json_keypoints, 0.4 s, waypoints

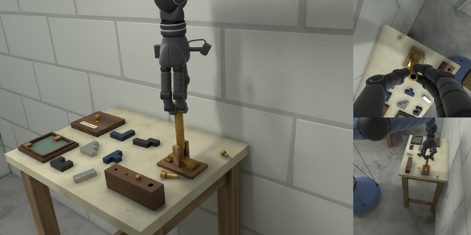R 864 -53 184, 2 1 -100, -94 -33 -2, 8, tips 0 -17 176, 15 10 176, -15 17 179. Camera 188 -531 509, 74 54 -40, 56 -83 -7
{"arm": {"points": [861.1, -53.9, 303.8, 876.9, -48.5, 184.2, 850.6, -57.7, 183.5], "thumb": [0.0, -16.8, 176.0], "index": [15.2, 10.5, 176.1], "middle": [-15.2, 16.6, 178.9]}}

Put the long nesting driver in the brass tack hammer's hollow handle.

{"arm": {"points": [861.1, -52.9, 304.3, 872.3, -58.8, 184.6, 854.3, -50.0, 184.1], "thumb": [0.0, -4.1, 171.1], "index": [15.2, 7.0, 174.2], "middle": [-15.2, 2.5, 172.8]}}
